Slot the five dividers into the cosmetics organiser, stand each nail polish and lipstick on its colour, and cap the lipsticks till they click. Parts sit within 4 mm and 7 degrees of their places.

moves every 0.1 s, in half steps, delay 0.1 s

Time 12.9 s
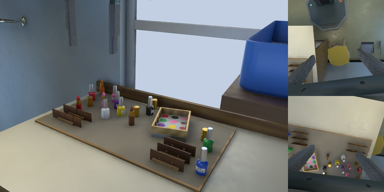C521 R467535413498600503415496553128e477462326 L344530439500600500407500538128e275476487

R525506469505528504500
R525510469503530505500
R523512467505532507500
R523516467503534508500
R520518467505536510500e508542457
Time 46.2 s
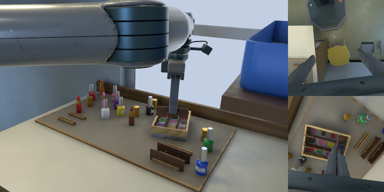C521 R525587429500600500480500402002e496515349 L344530439500600500407500538128e275475486

R498498499502504501500
hold
hold
R498506499496500494500
R498512499497502488500
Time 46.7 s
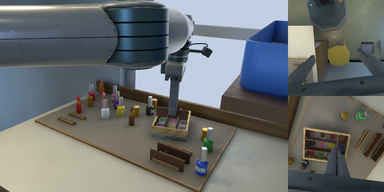C521 R525588429500600501476501403002e496515349 L344529439500600500407500538128e275475486

R497518501497500488500
R498516499498500490500
R496512498
R494508499
R494506499501500503500
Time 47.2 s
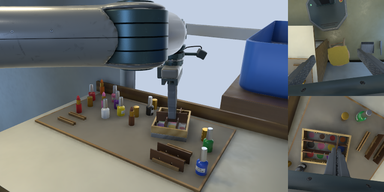C521 R525591429507600498476500403002e496516349 L344529439500600500407500538128e275475486

R496508500501500507500
R500510500502500510500
R501510498504502511500
R500506500
R500502500503500503500
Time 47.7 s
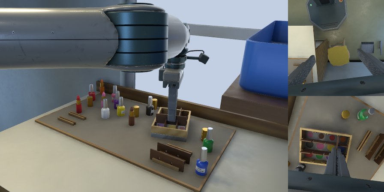C521 R525594429501600500475500403002e496517349 L344529439500600500407500538128e275475486

hold
hold
hold
R497506501
R498516499
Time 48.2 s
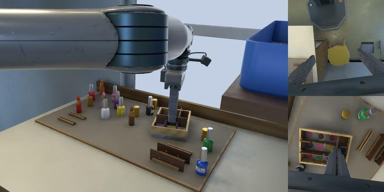C521 R525595429500600500476500403002e496517350 L344529439500600500407500538128e275475486

R498520499
R498516499
hold
R497502501
hold
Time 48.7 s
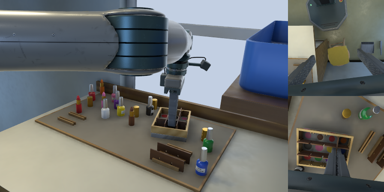C521 R525598429500600500476500403002e496519350 L344529439500600500407500538128e275475486

hold
hold
R498500499500500500510
hold
hold
R496496498
